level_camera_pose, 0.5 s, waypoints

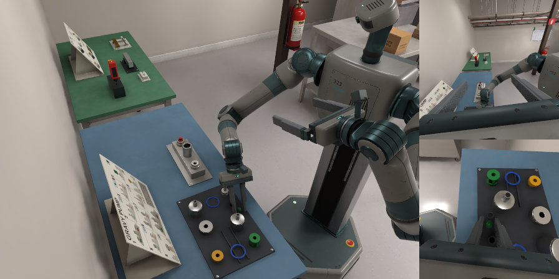R 115 1053 782, 12 88 -46, -96 0 -27, 31. L 238 499 696, -43 31 85, 88 -9 47, 128. Base. Camera 1076, 0 65 76, 100 1 0
R529763446512588454404500473031 L560625424457531585588491547128 B500500500

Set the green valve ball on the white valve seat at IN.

R529763446512588454404500473000
